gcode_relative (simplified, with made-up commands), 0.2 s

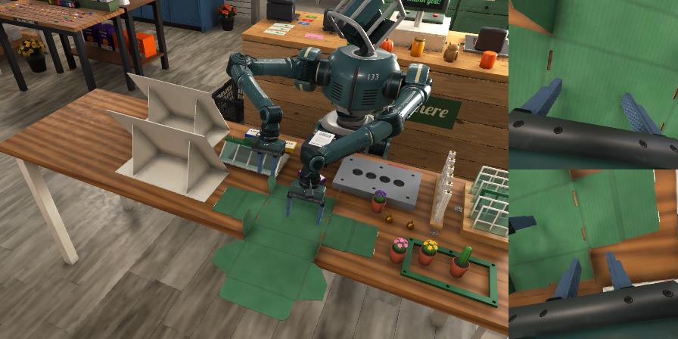R 537 -199 106, 26 4 -96, 2 -100 -4, 40. L 633 -23 35, 24 0 -97, 4 -100 0, 94. Base. Camera 1542 201 960, -72 -32 -62, -40 91 0

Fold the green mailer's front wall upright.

T1 G91 G1 X-26.3 Y4.9 Z-1.8 A-1.3 B2.1 C0.4 S40.0
T2 G91 G1 X0.1 Y0.0 Z-17.9 A0.3 B0.7 C-0.2 S100.4
